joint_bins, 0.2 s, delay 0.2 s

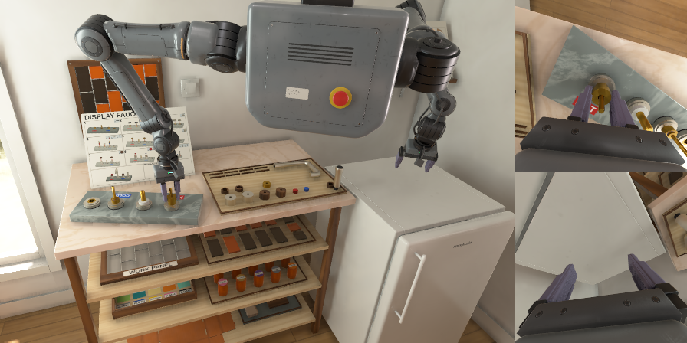R joints 106 -7 146 127 44 -41 162, 389 -359 188, 47 0 -88, 0 100 0, 94. L joints 54 100 -125 121 -21 -24 130, 98 470 79, 0 0 -100, -60 80 0, 34. Torso joints 617. Base. Camera -861 -42 766, 86 18 -48, 23 -97 4

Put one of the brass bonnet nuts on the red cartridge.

128 128 128 128 128 128 128 255 128 127 128 127 129 128 128 65 128 128 128 128
